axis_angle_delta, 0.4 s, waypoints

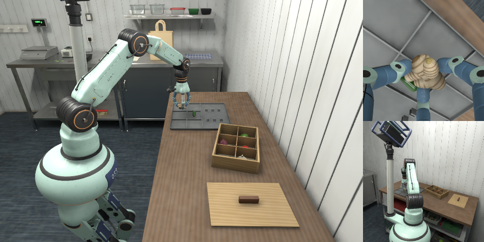R 397 441 85, 0 -1 -100, -12 99 -1, 34, tips 0 -24 146, 23 13 146, -22 12 146. Base. Camera 410 -804 673, -1 87 -49, 100 1 -1

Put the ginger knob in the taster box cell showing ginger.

position: 10.0 -10.3 1.1; rotation: -0.01 -0.02 1.00 7.1; gripper: 1.9; thumb: 0.0 0.4 -0.1; index: -0.6 -0.3 -0.2; middle: 0.5 -0.1 -0.2
base: 0.0 0.0 0.0
